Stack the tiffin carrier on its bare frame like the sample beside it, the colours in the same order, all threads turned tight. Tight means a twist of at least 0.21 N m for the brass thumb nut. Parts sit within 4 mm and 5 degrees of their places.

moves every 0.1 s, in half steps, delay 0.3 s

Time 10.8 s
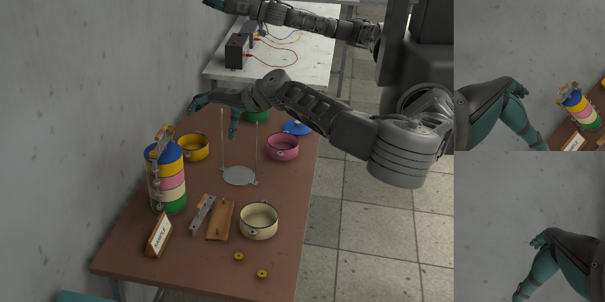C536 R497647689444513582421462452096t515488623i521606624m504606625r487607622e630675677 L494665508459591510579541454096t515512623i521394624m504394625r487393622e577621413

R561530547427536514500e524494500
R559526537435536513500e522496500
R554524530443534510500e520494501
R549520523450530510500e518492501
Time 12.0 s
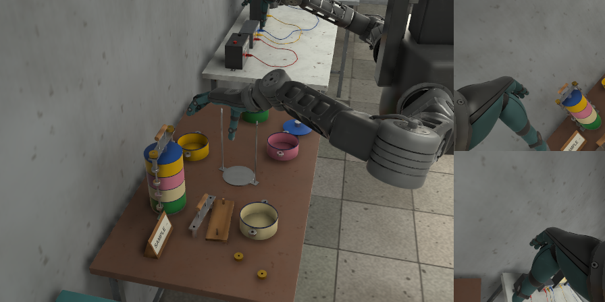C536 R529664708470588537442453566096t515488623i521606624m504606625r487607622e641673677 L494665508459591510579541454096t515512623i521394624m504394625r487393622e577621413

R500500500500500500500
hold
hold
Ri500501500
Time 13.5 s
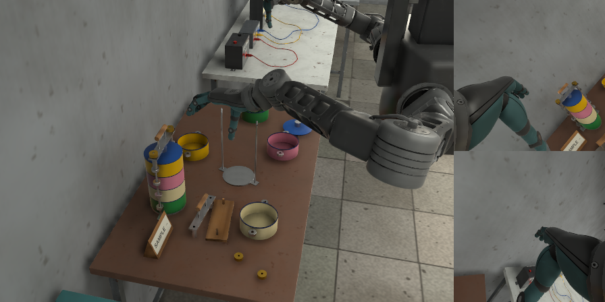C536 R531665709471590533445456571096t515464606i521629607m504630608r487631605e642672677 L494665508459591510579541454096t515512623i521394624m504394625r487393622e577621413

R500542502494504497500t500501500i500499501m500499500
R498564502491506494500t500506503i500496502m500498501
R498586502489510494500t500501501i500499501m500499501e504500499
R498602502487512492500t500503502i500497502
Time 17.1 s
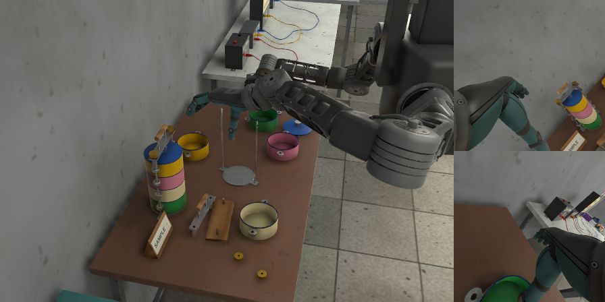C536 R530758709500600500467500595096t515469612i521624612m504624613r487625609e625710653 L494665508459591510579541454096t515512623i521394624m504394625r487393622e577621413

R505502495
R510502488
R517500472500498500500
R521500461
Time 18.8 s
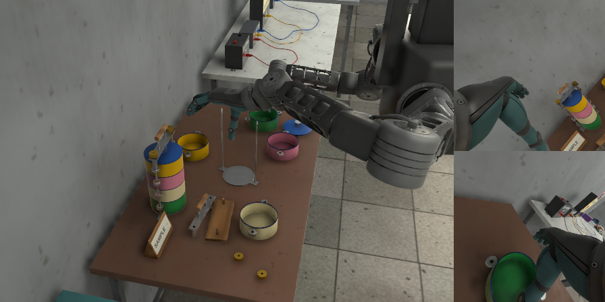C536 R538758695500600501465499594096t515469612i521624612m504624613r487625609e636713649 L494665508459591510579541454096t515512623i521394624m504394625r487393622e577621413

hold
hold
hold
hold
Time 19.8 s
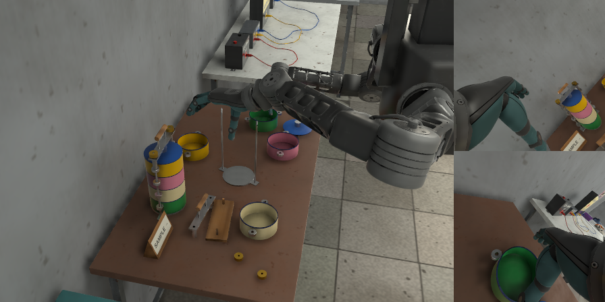C536 R540760692500600500465500594096t515469612i521624612m504624613r487625609e638714648 L494665508459591510579541454096t515512623i521394624m504394625r487393622e577621413

R500536500
R500520502
R500510500
hold
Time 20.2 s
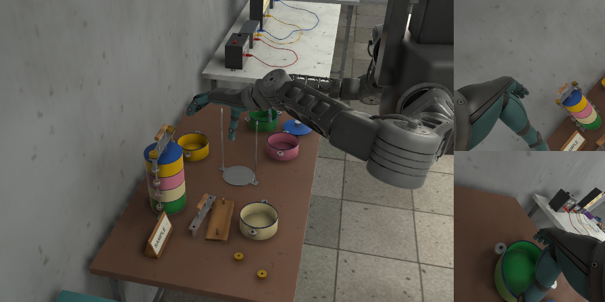C536 R540771692501600500465500594096t515469612i521624613m504624613r487625609e637715646 L494665508459591510579541454096t515512623i521394624m504394625r487393622e577621413

hold
hold
hold
Rt500505503i500494504m500496504r500495504
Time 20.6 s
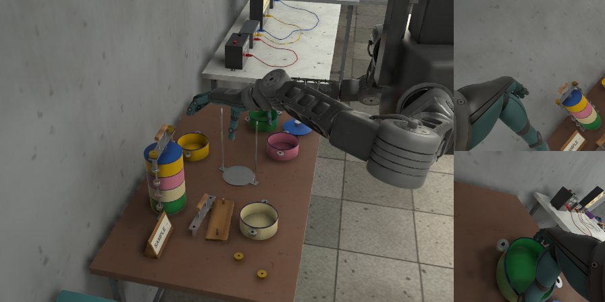C536 R540772692500600500465500594096t515469612i521624612m504624613r487625609e637715646 L494665508459591510579541454096t515512623i521394624m504394625r487393622e577621413

hold
Ri500495504m500495504r500495504
Ri500496503m500494504r500495504
Rt500502501i500496503m500494504r500495504
Rt500502501i500499500m500494503r500494504
Rt500503502m500494503r500494504
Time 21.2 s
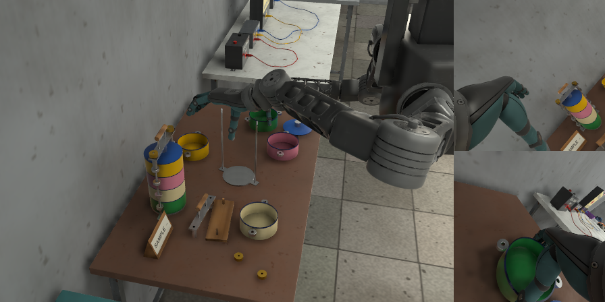C536 R540772692500600500465500594096t515474615i521618617m504618618r487619614e637715645 L494665508459591510579541454096t515512623i521394624m504394625r487393622e577621413

Rt500499500m500497501r500494503
Rt500511505i500492504m500496501
Rt501526508i500483506m500491501
Rt501539509i499477507m500488502r500493502
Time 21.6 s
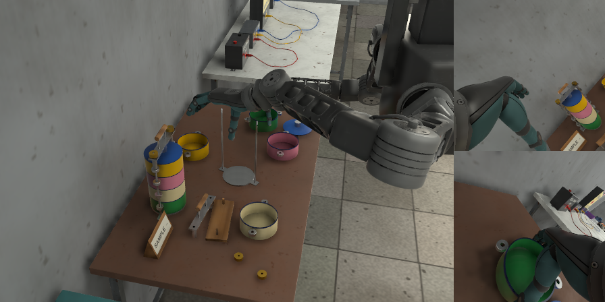C536 R540772692500600500465500594096t515476616i521616617m504614622r488611620e637715646 L494665508459591510579541454096t515512623i521394624m504394625r487393622e577621413

Rm500487502r500492502
Rt500538507i499478506m501485503
Rr501493502
Rr501494502
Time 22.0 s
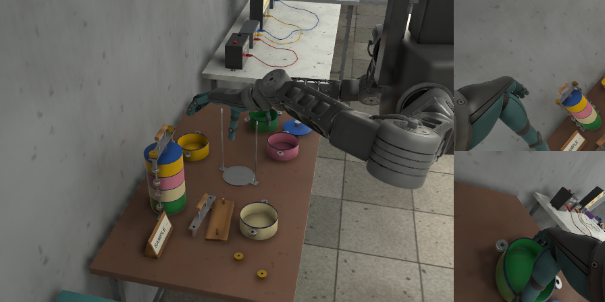C536 R540772692500600500465500594096t516480618i521612619m504613621r487610620e637715646 L494665508459591510579541454096t515512623i521394624m504394625r487393622e577621413

Rt498537506
R500494498
R500484498t498536506r501492502
R498464500
R498446500502498500500
R494430487502488500500t497535505i499477506m501484502
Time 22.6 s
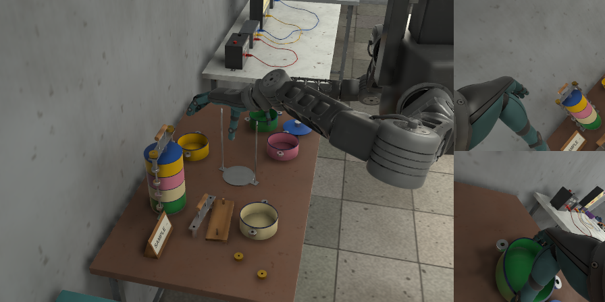C536 R540771691501600500465500594096t517481619i521613619m504613622r487610620e637715646 L494665508459591510579541454096t515512623i521394624m504394625r487393622e577621413

R491424468500478498500
R485422449498464498500e517476529
R479420433500452500500t496533505i499475506r502490503e520470534
R478418425500444500500
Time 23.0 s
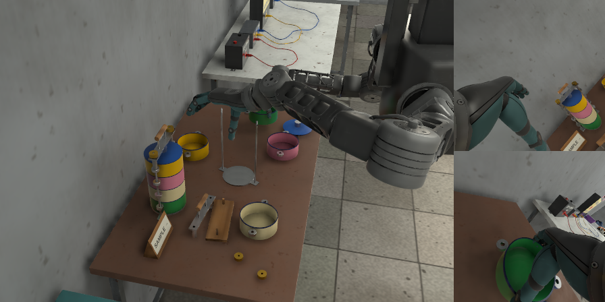C536 R539758688501600501457500590096t517481620i521614619m504614622r487610620e639713649 L494665508459591510579541454096t515512623i521394624m504394625r487393622e577621413

R477418421498440500500
R475418421498440500500t495533505m501482503r502489503
R475418421500440500500
R476418419500440500500
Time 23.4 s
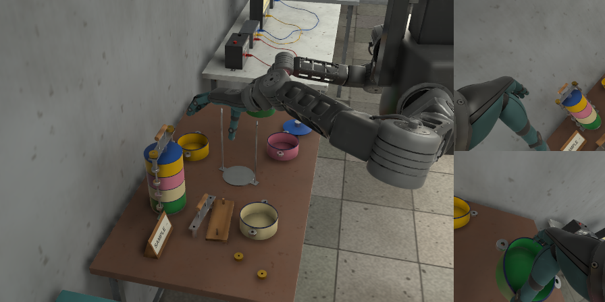C536 R534741673501600501426500568096t517481620i521614619m504614622r487610620e642707656 L494665508459591510579541454096t515512623i521394624m504394625r487393622e577621413

R476416419498440500500t494532505
R473416420498442500500
R473416420498442500500
R474418418498440500500
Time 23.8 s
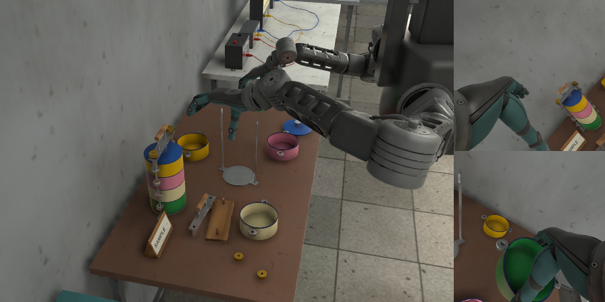C536 R529724656501600501405501530096t516481619i522613619m504614622r488610620e638699663 L494665508459591510579541454096t515512623i521394624m504394625r487393622e577621413

R474418418498440500500
R472426414498438502500
R471436408498436502500t497531505i498476506r502488503
R468454401498436500500
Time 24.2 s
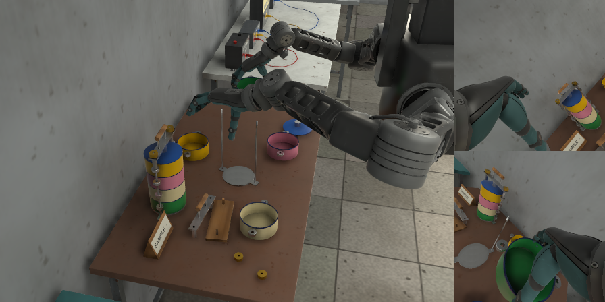C536 R524707638502600501401502487096t515480619i522613619m504613622r488610620e626691670 L494665508459591510579541454096t515512623i521394624m504394625r487393622e577621413

R468470401498438500500
R469488407498444500500
R476500419498452500500
R481508436500462500500
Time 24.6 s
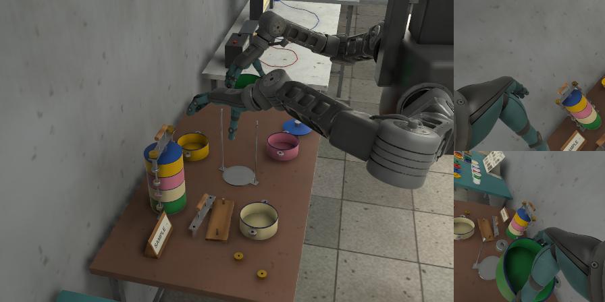C536 R518697618501600501417502444096t515481619i522613619m504613622r488610620e608688668 L494665508459591510579541454096t515512623i521394624m504394625r487393622e577621413

R484508451500472502500
R489508468500482502500t497530505
R493504481498490500500
R497502491498496500500
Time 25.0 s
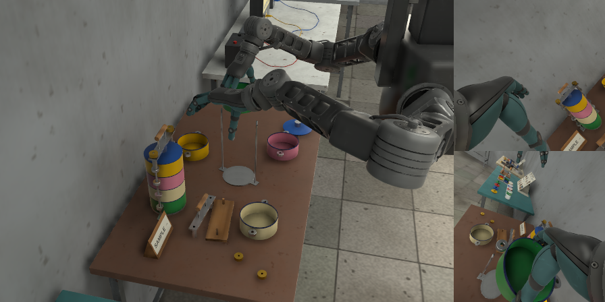C536 R513698604501600501438502422096t515481619i522613619m504613622r488610620e595691661 L494665508459591510579541454096t515512623i521394624m504394625r487393622e577621413

Rt497529505r502487503
hold
hold
hold
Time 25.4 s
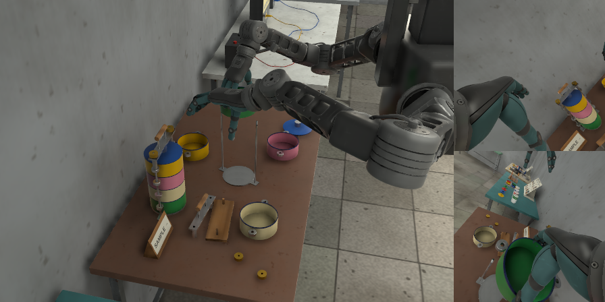C536 R512699601501600501441501419096t515480619i522613619m504613622r488610620e593692659 L494665508459591510579541454096t515512623i521394624m504394625r487393622e577621413

hold
R500498502
hold
Rt497528505i497475506
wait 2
R500506502
R501514504502498500500
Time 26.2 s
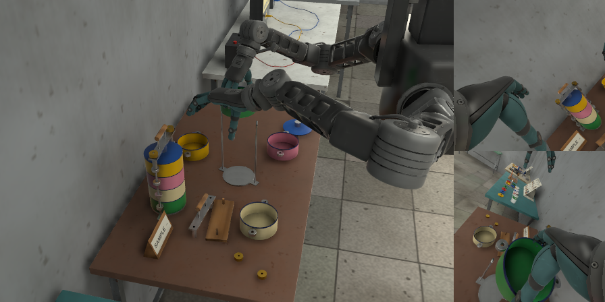C536 R512699602501600501441501419096t516480619i521613619m504613622r488610620e593692660 L494665508459591510579541454096t515512623i521394624m504394625r487393622e577621413

R501528504502498502500
R501540504
R502546502
R502544502
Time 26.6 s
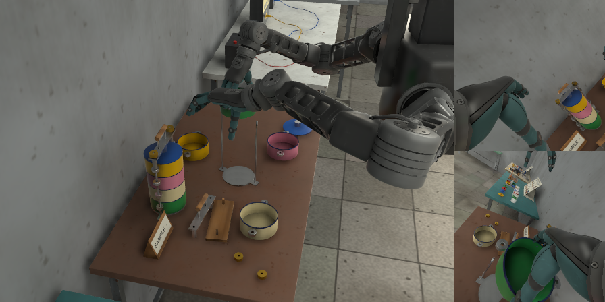C536 R512701602501600501442501419096t516480619i521613619m504613622r488610620e595693660 L494665508459591510579541454096t515512623i521394624m504394625r487393622e577621413

R500532500
R500520500
Rr502486503
R500502500
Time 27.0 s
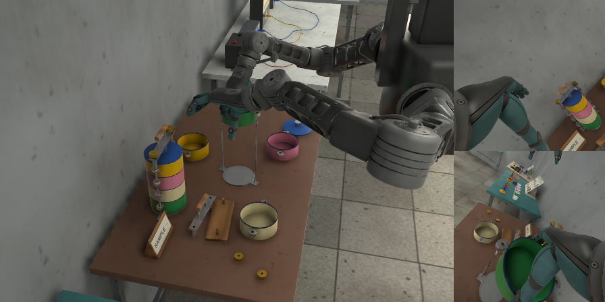C536 R513710603500600501442501419096t516480619i521613619m504613622r488609620e599695660 L494665508459591510579541454096t515512623i521394624m504394625r487393622e577621413

hold
hold
R500500500500498500500
R500500498t495529505m501482503
R498504498
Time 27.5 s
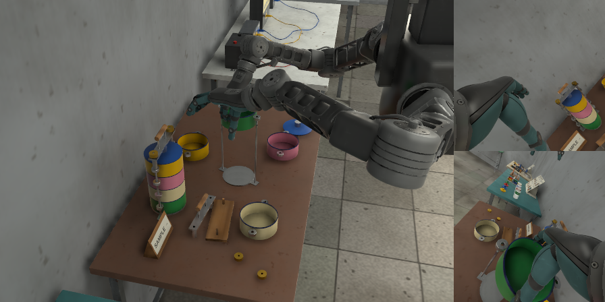C536 R513712603500600501442501419096t517480619i521613619m504613622r487609620e599695660 L494665508459591510579541454096t515512623i521394624m504394625r487393622e577621413

R498508500
R500510500
R502510500
R500510500t494529505i499474507r503486504
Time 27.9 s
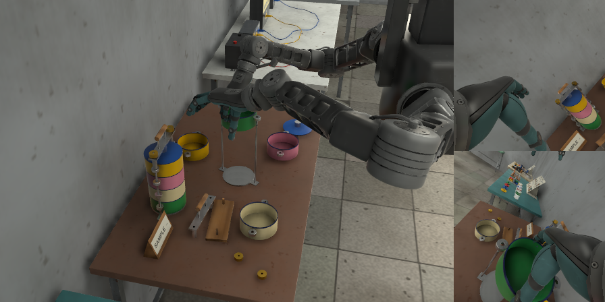C536 R513713602500600501443501418096t517480619i521613619m504613622r487609620e599696660 L494665508459591510579541454096t515512623i521394624m504394625r487393622e577621413

R500510500
R500510500
R500510500
R500510500r503488503
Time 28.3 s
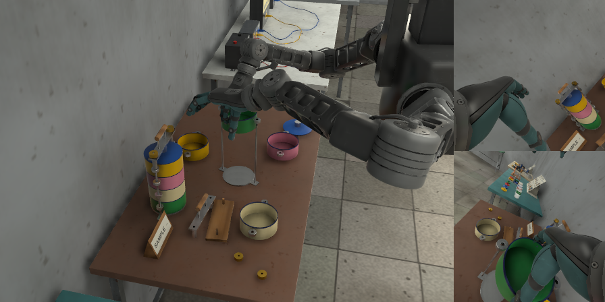C536 R513715602500600501443501418096t516480619i521613620m504613622r487609621e600696660 L494665508459591510579541454096t515512623i521394624m504394625r487393622e577621413

R500510500
R500510500
R498510500
R498510500
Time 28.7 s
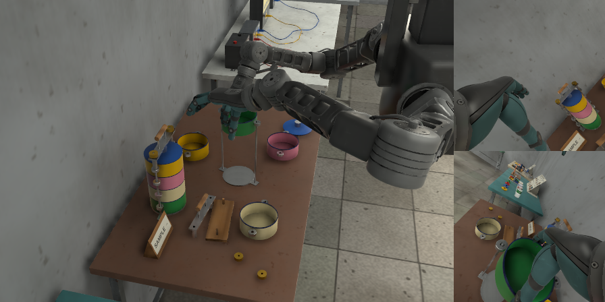C536 R513718602500600501443501418096t516480619i522613620m504612622r488609621e601697660 L494665508459591510579541454096t515512623i521394624m504394625r487393622e577621413

R500506502
R500504502
R500500500
hold
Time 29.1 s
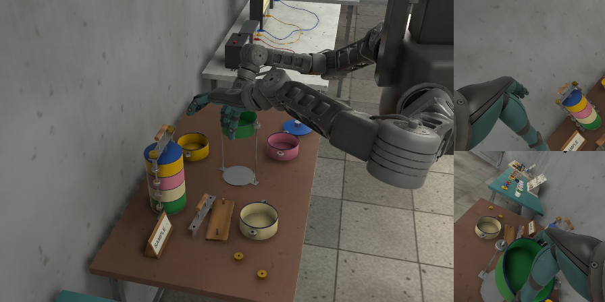C536 R513720602500600501443501418096t516480619i522613620m504612622r488609621e602698659 L494665508459591510579541454096t515512623i521394624m504394625r487393622e577621413

hold
hold
R500502502
R500508502
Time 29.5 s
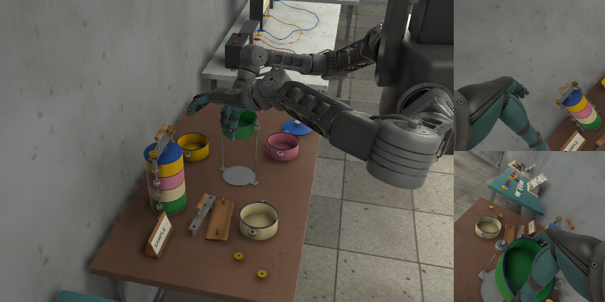C536 R513721602500600501443501418096t516480619i522613620m504612622r488609621e602698659 L494665508459591510579541454096t515512623i521394624m504394625r487393622e577621413

R500516500
R500524500
R500534500
R500544500
R500554500
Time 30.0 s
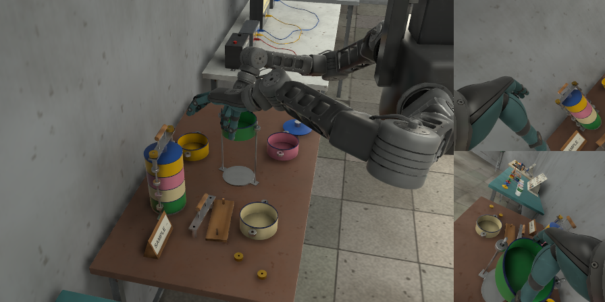C536 R513724602500600501443501418096t516480619i522613620m504612622r488609621e603698659 L494665508459591510579541454096t515512623i521394624m504394625r487393622e577621413

R498562500500500502500
R500568500
R500572500
R500574500
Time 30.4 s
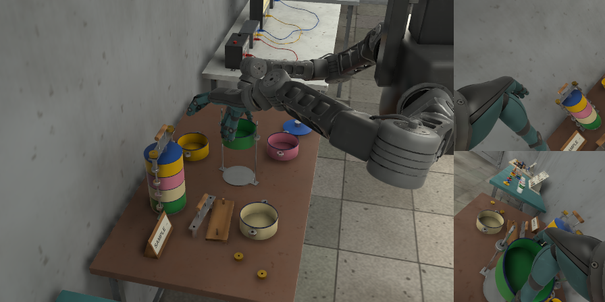C536 R513735602500600501443501418096t516480619i522613620m504612622r488609621e605701658 L494665508459591510579541454096t515512623i521394624m504394625r487393622e577621413

R498574500i497475506m501483503
R500570500
R500566500
R500558502
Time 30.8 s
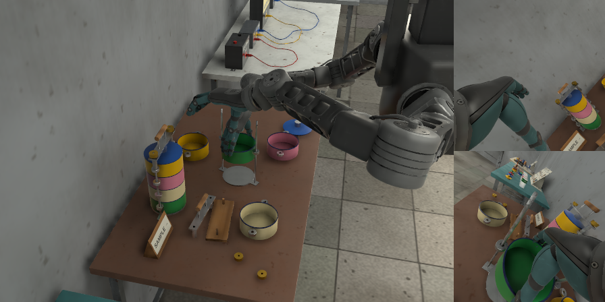C536 R513749603499600501443501418096t516480619i522613620m504612622r488609621e607704656 L494665508459591510579541454096t515512623i521394624m504394625r487393622e577621413

R500550502
R498540500
R498532500
R500522500
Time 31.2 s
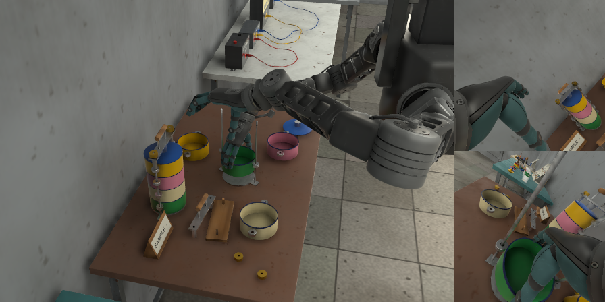C536 R513764603500600501443501418096t516480619i521613620m504613623r488609621e609708652 L494665508459591510579541454096t515512623i521394624m504394625r487393622e577621413

R500516500
R500510500
R500508500
hold
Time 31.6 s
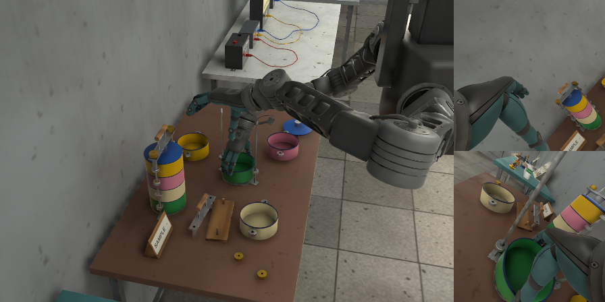C536 R513770603499600501443501418096t516480619i521613620m504613623r488609621e609710650 L494665508459591510579541454096t515512623i521394624m504394625r487393622e577621413

hold
R500502500t498524505i498481505m501487502r502491502
Rt499507502i499494502m500496501r501497501
Rt500499499i500501499m500501499r500501499
Rt499497498i500503498m500503498r500503498
Rt499495497i500504497m500504497r500504497
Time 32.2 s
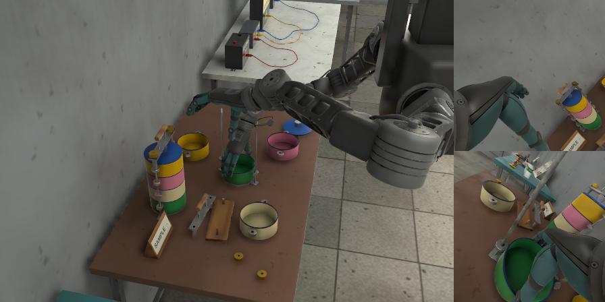C536 R513771603500600502443501418096t517480619i521614619m504613623r488610621e609710650 L494665508459591510579541454096t515512623i521394624m504394625r487393622e577621413

Rt503493495i500507495m500508494r500513491
Rt502494495i500505496m500505495r500509494
Rt498499498i500501499m500502497
Rt497502501
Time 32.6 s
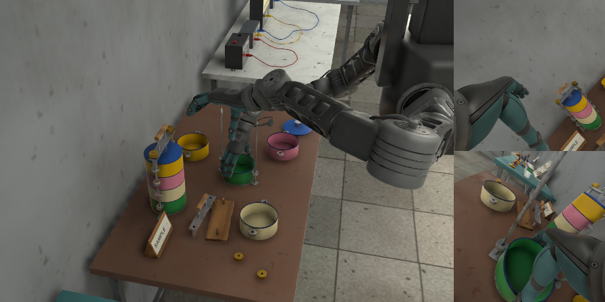C536 R513771603499600501443501418096t517474616i522619616m504618619r488616617e609710650 L494665508459591510579541454096t515512623i521394624m504394625r487393622e577621413

hold
Rt499501501
hold
hold
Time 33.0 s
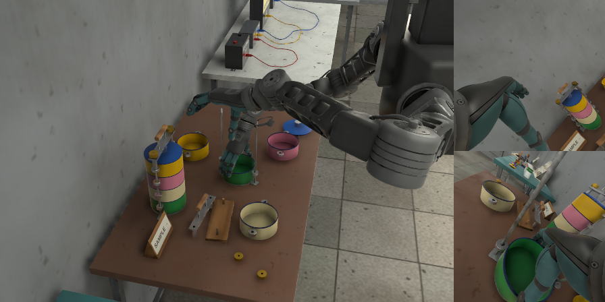C536 R513771603499600501443501418096t515473615i522620615m504621616r488622613e609710650 L494665508459591510579541454096t515512623i521394624m504394625r487393622e577621413

R500490500t500496497i500504497m500504497r500503497
R500478500
R500456502m500503498
R500436500e500490512
R500410500
R500394500
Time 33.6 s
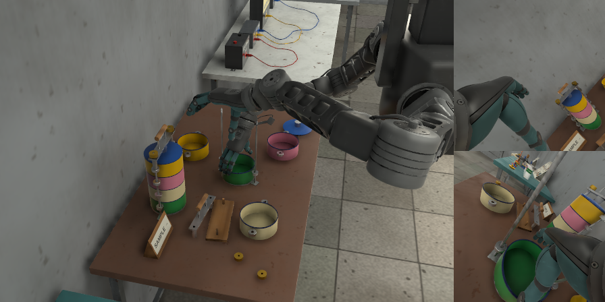C536 R513766603499600501443501418096t515469612i522624612m504624613r488624610e609709651 L494665508459591510579541454096t515512623i521394624m504394625r487393622e577621413

R500380500
R500376500
R500374498
R500376500
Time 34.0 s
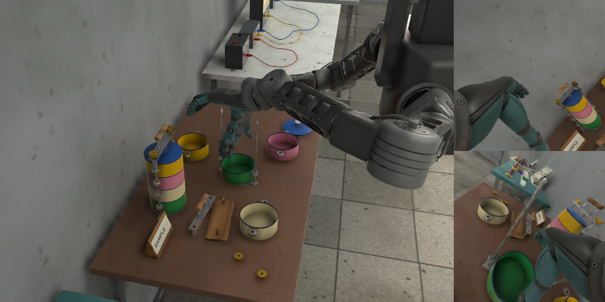C536 R513745603499600501443500418096t515469612i522624612m504624613r488625610e607704656 L494665508459591510579541454096t515512623i521394624m504394625r487393622e577621413

R500380500
R500388498
R502408490500504500500
R506434479498510500500
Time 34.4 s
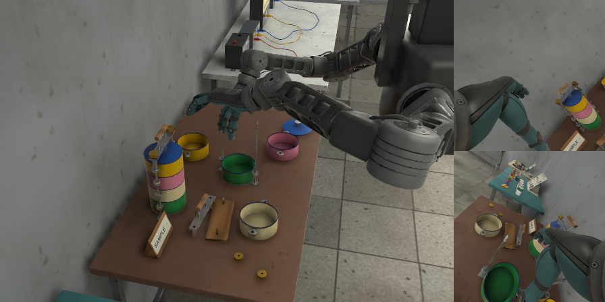C536 R513721602499600501443500418096t515469612i522624612m504624613r488625610e603699659 L494665508459591510579541454096t515512623i521394624m504394625r487393622e577621413

R509468461496520501500
R514498446493526503500
R517528428491534505500
R519548416491542507500e521552463
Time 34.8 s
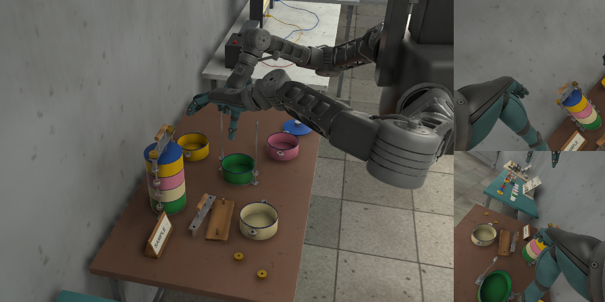C536 R513704599499600501438500421096t515469612i522624612m504624613r488625610e597694660 L494665508459591510579541454096t515512623i521394624m504394625r487393622e577621413

R523560404491548507500
R524564397489550506500
R524564395488552508500
R524564397488552508500
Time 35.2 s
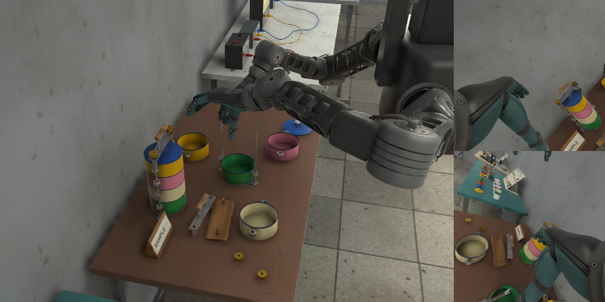C536 R517712581494600495417492445096t515469612i522624612m504624613r488625610e600704652 L494665508459591510579541454096t515512623i521394624m504394625r487393622e577621413

R524564397488552508500
R522566398491552507500
R519574404496552497500
R515582411502552490500
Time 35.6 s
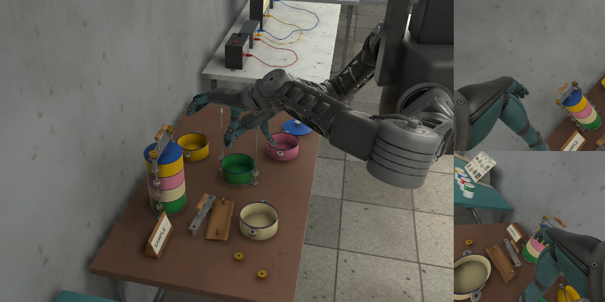C536 R522726558486599491403484480096t515469612i522624612m504624613r488625610e605719633 L494665508459591510579541454096t515512623i521394624m504394625r487393622e577621413

R511586427507548481500
R508586444510540477500
R502578466509528481500
R501568482506518487500
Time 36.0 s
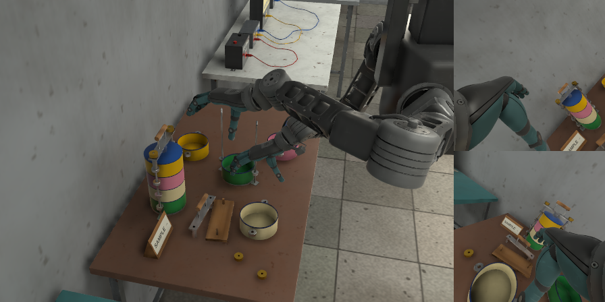C536 R526743539490599496402491517096t515469612i522624612m504624613r488625610e608727606 L494665508459591510579541454096t515512623i521394624m504394625r487393622e577621413

R501548494
R500530498
R500514500e497500506
hold
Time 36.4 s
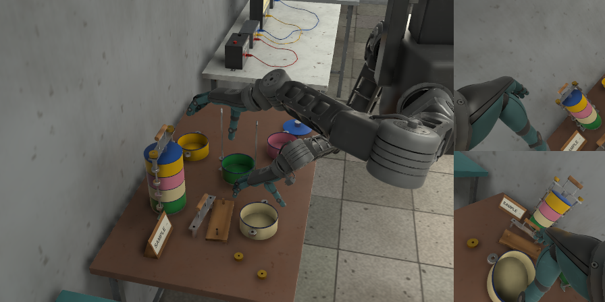C536 R527757534500600501405500532096t515469612i522624612m504624613r488625610e608727595 L494665508459591510579541454096t515512623i521394624m504394625r487393622e577621413

hold
R500500500
hold
R500506500
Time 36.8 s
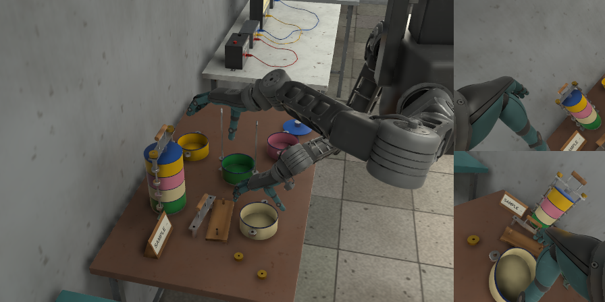C536 R527759534500600501405500532096t515469612i522624612m504624613r488625610e607727596 L494665508459591510579541454096t515512623i521394624m504394625r487393622e577621413

R500514500
R502530498
R502542498
R502548500
R500546500
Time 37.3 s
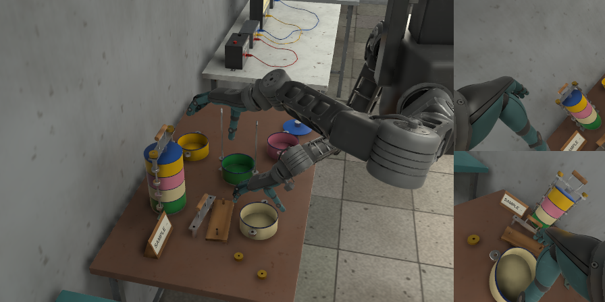C536 R527761534500600501405500532096t515469612i522624612m504624613r488625610e608727596 L494665508459591510579541454096t515512623i521394624m504394625r487393622e577621413

R500536500
R500522500
R500510500
hold
